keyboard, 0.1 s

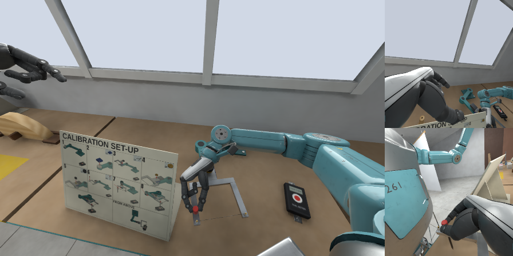R 10 402 134, 9 58 -81, -99 -2 -12, 1, tips 16 37 124, 16 60 125, 7 45 62. L -306 98 253, 80 58 -14, -17 0 -98, 43, tips 15 -7 124, 15 -87 126, 6 -43 74. Base. Head -20 40. Camera 549, 0 64 76, 100 0 0

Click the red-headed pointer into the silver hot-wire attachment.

R> x1 L> x1
